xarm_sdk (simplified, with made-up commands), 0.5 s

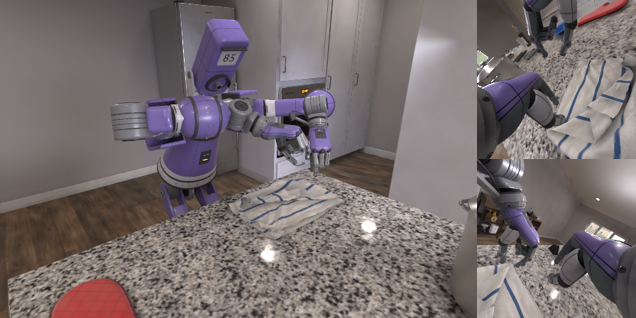R 533 28 186, 34 31 -89, 74 49 45, 13, tips 15 27 124, 15 67 125, 7 44 74, -10 40 66. L 511 130 113, 0 0 -100, -77 64 0, 14, tips 15 -26 124, 15 -67 125, 7 -44 74, -10 -40 66. Camera 1047 -598 476, -74 57 -34, 62 79 -2
right.set_servo_cartesian([533.2, 28.3, 185.9, 153.0, -3.5, 125.4])
right.set_gripper_position(118)
right.move_thumb(15.0, 26.9, 124.1)
right.move_index(15.1, 66.7, 125.3)
right.move_middle(6.5, 43.7, 74.3)
right.move_ring(-10.1, 40.0, 66.2)
left.set_servo_cartesian([511.2, 130.3, 112.8, 180.0, 0.0, -130.0])
left.set_gripper_position(122)
left.move_thumb(15.2, -26.5, 124.4)
left.move_index(15.1, -66.7, 125.1)
left.move_middle(6.6, -43.8, 74.3)
left.move_ring(-10.1, -40.3, 66.3)

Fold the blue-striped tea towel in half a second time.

right.set_servo_cartesian([450.9, -6.9, 127.0, 177.1, 4.4, 128.6])
right.set_gripper_position(124)
right.move_thumb(14.7, 25.9, 124.8)
right.move_index(15.4, 66.9, 125.1)
right.move_middle(6.5, 43.8, 74.5)
right.move_ring(-10.1, 40.0, 66.3)
left.set_servo_cartesian([511.2, 130.3, 113.0, 180.0, 0.0, -130.0])
left.set_gripper_position(123)
left.move_thumb(15.0, -25.9, 123.9)
left.move_index(14.4, -67.1, 124.9)
left.move_middle(6.6, -43.1, 74.3)
left.move_ring(-10.1, -40.7, 65.9)
